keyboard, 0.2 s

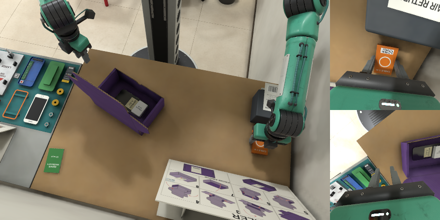R -313 728 509, 0 100 0, 82 0 -57, 30. L 338 861 224, 0 100 0, 98 0 -18, 55. Base. Camera 876, -1 93 38, 100 2 0

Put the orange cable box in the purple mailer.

L> d1 r22 x2
